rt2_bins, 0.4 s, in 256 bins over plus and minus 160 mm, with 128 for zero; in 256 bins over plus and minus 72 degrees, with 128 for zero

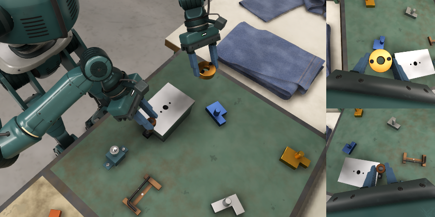R 529 -43 141, 58 22 -79, 36 -93 0, 25. L 537 212 134, 57 -21 -80, -35 -94 0, 60. Base. Camera 739 -323 746, -29 46 -84, 78 62 7

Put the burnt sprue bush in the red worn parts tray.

0 149 42 123 128 128 108 255 128 128 128 128 128 128 140 128 128 128
